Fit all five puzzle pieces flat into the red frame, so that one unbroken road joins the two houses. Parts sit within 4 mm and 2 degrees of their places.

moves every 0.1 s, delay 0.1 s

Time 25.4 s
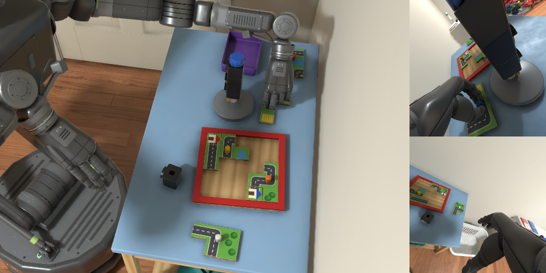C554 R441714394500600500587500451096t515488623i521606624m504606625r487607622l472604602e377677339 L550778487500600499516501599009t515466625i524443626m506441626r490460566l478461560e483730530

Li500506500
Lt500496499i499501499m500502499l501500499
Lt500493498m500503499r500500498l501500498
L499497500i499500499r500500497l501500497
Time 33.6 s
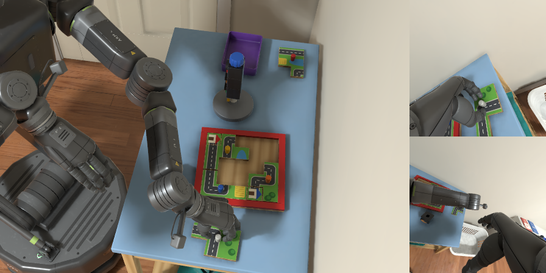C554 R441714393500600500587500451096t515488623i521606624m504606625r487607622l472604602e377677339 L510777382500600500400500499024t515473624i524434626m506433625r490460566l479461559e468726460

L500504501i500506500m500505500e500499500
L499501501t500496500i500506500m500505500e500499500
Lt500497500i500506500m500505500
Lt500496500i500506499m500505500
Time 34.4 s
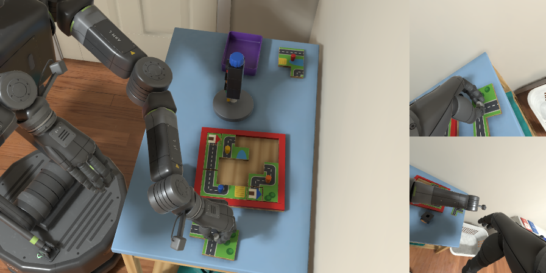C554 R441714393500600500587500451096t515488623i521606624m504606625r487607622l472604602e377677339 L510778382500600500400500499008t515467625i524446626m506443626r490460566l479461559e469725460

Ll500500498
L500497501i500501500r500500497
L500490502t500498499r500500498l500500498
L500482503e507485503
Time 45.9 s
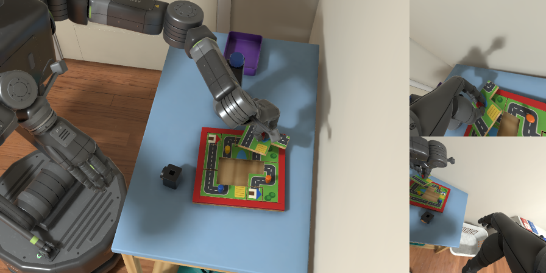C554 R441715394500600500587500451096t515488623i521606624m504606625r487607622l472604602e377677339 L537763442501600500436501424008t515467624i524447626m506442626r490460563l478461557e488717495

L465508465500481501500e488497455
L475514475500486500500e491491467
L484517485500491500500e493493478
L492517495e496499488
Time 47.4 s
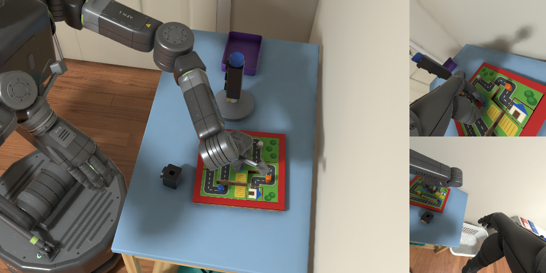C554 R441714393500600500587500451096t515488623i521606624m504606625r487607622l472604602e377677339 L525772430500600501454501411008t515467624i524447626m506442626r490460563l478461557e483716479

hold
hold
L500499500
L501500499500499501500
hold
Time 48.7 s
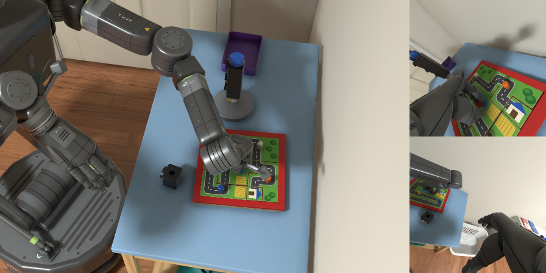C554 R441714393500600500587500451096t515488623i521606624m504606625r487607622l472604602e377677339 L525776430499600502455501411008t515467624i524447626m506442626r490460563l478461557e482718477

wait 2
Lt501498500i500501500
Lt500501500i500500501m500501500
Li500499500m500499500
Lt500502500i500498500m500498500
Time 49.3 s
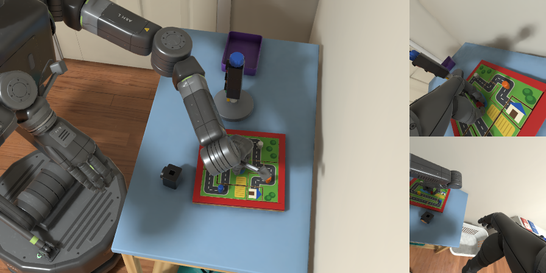C554 R441714393500600500587500451096t515488623i521606624m504606625r487607622l472604602e377677339 L526776430499600502455501411009t515468625i524446627m506443626r490460563l478461557e482718477

Lt500502500i500497499m500497500
Lt500502500m500497500
L499499501t500501500i500495500r500500501l500500501
Lt500498500i500495500r500500502l500500502
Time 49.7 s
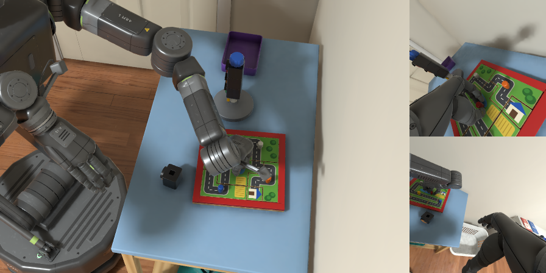C554 R441714393500600500587500451096t515488623i521606624m504606625r487607622l472604602e377677339 L525777430499600502455501411014t515470625i524443626m506439626r490460563l478461557e482718477

L499495501t500502500i500492500m500496500
L500487501t500506500i500490500m500492500r500500502
L496475504t500503500i500495500m500496500l501500501e506484507
L487465509t500506500i500492500m500493500e510471518
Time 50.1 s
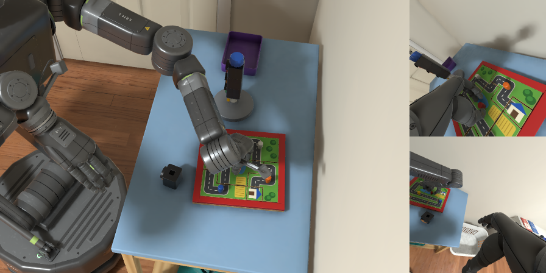C554 R441714393500600500587500451096t515488623i521606624m504606625r487607622l472604602e377677339 L525773430499600502455501411024t515473625i524434626m506434626r490460565l478461559e482717478

L478461515499500500500t500510500i500489500m500490500e513465525
L471463521t500515500i500484500m500485500e511463530
L468468523t500514500i500487500m500487500e508463529
L468470523500500500500e505465525
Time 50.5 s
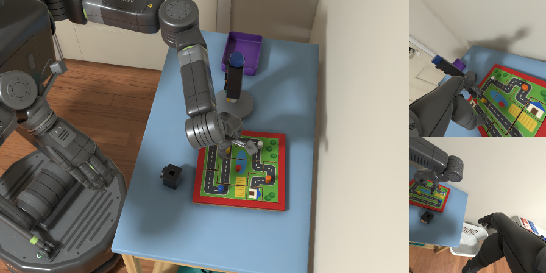C554 R441714393500600500587500451096t515488623i521606624m504606625r487607622l472604602e377677339 L516758437500600501455501411049t515485625i524421626m506421626r490460566l479461559e487703488

L471475520e502470521
L476479516e500476516
L483485511499499501500e499482511
L489490507e498485506
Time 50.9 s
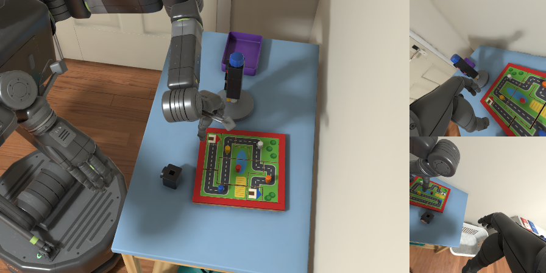C554 R441714393500600500587500451096t515488623i521606624m504606625r487607622l472604602e377677339 L504748445500600500455500411060t515491625i524416626m506416626r490460566l479461559e488689498

L494493504
hold
L499499501
hold
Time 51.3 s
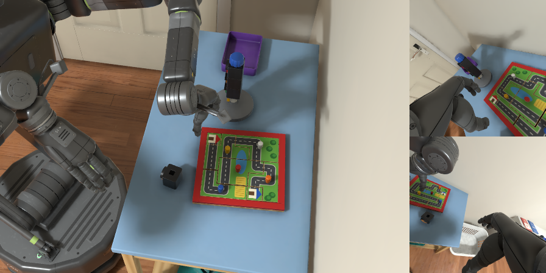C554 R441714394500600500587500451096t515488623i521606624m504606625r487607622l472604602e377677339 L503746446500600500455499410060t515491625i524416626m506416626r490460566l479461559e488686499

hold
hold
hold
hold
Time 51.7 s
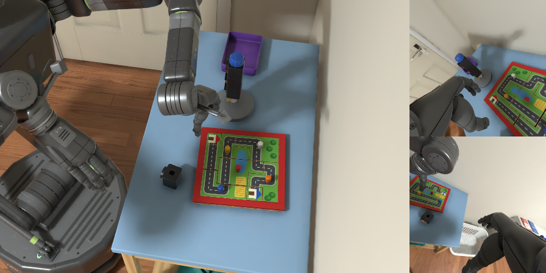C554 R441714393500600500587500451096t515488623i521606624m504606625r487607622l472604602e377677339 L503747446500600500455499410060t515491625i524416626m506416626r490460566l479461559e488686499

hold
hold
hold
hold
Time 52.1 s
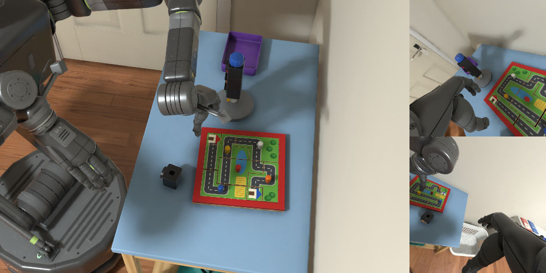C554 R441714393500600500587500451096t515488623i521606624m504606625r487607622l472604602e377677339 L503747445500600500455499410060t515491625i524416626m506416626r490460566l479461559e488686499

done
